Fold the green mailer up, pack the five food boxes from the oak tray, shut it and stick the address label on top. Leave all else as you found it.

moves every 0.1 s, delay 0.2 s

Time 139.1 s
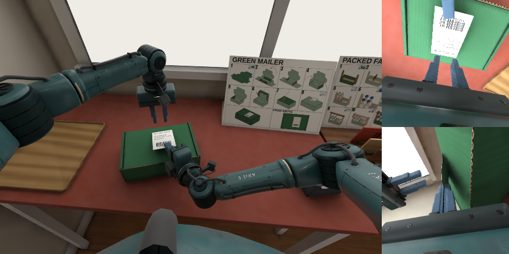C544 R475616348450519585504598480000e573582304 L469605366500600500402500480024e426546304 E492544

hold
hold
hold
hold
hold
L499500500
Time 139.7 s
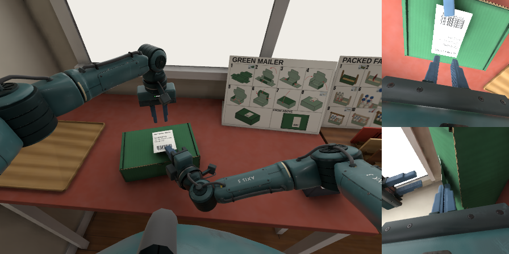C544 R475619347450519585504598480000e573583303 L469605366500600500402500480024e426546304 E492544

hold
hold
hold
L501519499
L501537499
L501542498e505518498
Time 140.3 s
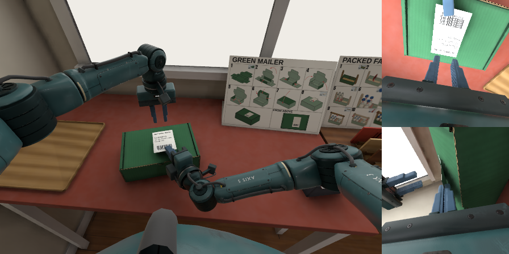C544 R475619347450519585504598480000e573583303 L469605366500600500402500480024e426546304 E492544

L501532499
L501520499
L500512500
L500508500
R499500499 L500507500500501500500
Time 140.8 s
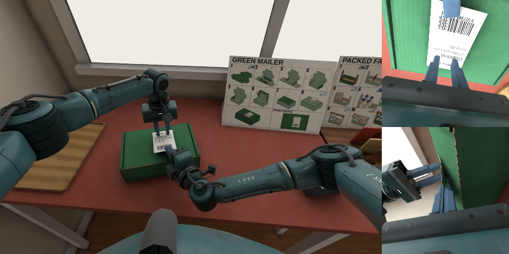C544 R475619347450519585504598480000e573583303 L469621365500600500402500479024e428554304 E492544

R499498499500501500500 L500504500
R499497499500501500514
hold
hold
hold
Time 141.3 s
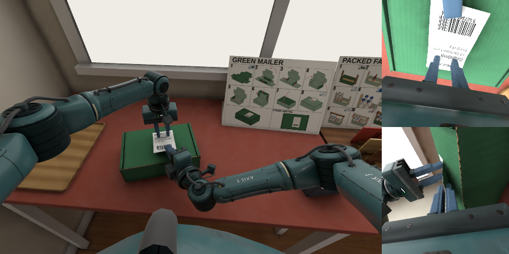C544 R475618348451519585504598480009e573583304 L469623366500600500402500480024e429555304 E492544

R501500498
R505500492 L500504500
R509499485
R512498480
R514496478 L500503498
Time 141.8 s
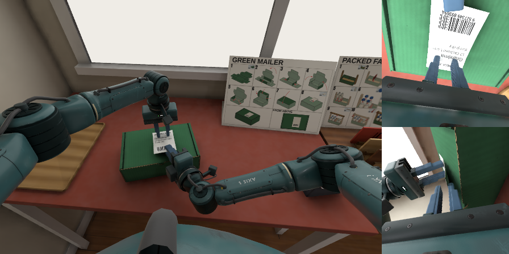C544 R476618345451519585504598480014e574583303 L469623366500600500402500480024e429555304 E492544

R516491473e516499494 L502496490
R519485468500500500540e518497493 L504489480
R520480465500500500540e520497492 L504490477
R519479467500500500540e518498491 L504498479
R512487479500500500533e511499494 L502506488
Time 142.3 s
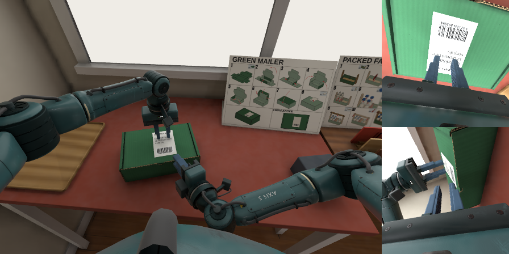C544 R485613330451520585504598480022e581583299 L470620360500600500402500480024e424554303 E492544

L501508496
L500509500
L501507498
L502496491
L504488481
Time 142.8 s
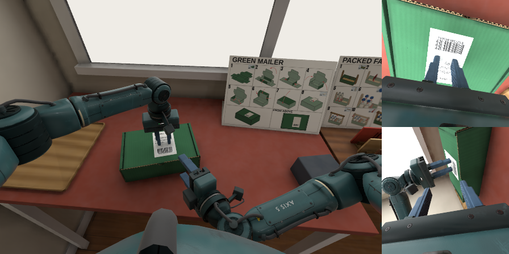C544 R489608323451520585504598480060e586583297 L471623356500600500402500480024e421555302 E492544

R500500500 L504489478
L504498479
L503507487
L501509496
L500509500e501501500
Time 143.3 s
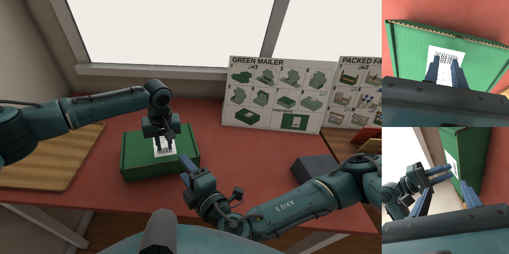C544 R489608323451520585504598480060e586583297 L473620348499600500402500480024e415555301 E492544

L500509500
hold
hold
L500504500
hold
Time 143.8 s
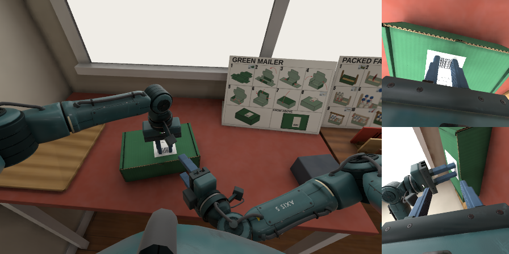C544 R489608323451519585504598480060e586583297 L473623347500600500402500480024e415555301 E492544

L500501499500500500540
L500482497500500500540
L501460493499500500540
L502446487500500500536
L502450482e490474500
L501469487
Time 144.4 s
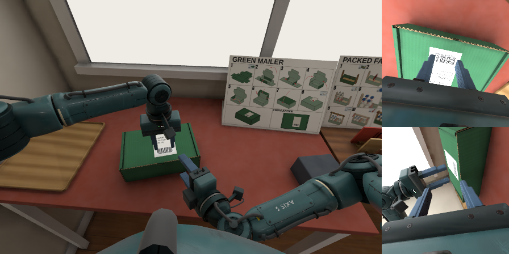C544 R489608323451520585504598480060e586583297 L473612345500600500402500480047e413552301 E492544

L500488495
hold
hold
hold
hold
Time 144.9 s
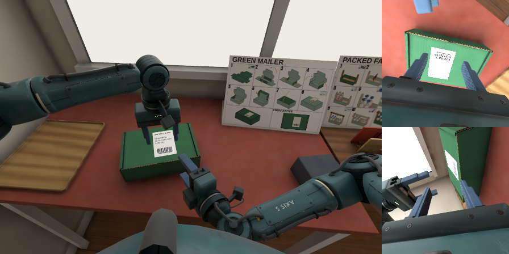C544 R489608323451520585504598480060e586583297 L474601340500600501402500480070e410545300 E492544

hold
hold
hold
hold
hold
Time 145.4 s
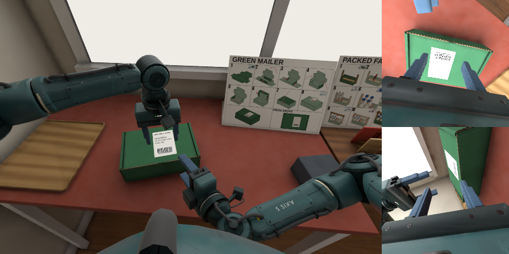C544 R489608323451520585504598480060e586583297 L474601341500600500402500480070e410545301 E492544

hold
hold
hold
hold
hold
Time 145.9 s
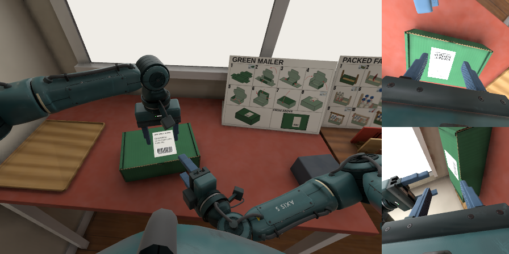C544 R489608323451520585504598480060e586583297 L474601341500600500402500480070e410545301 E492544

done
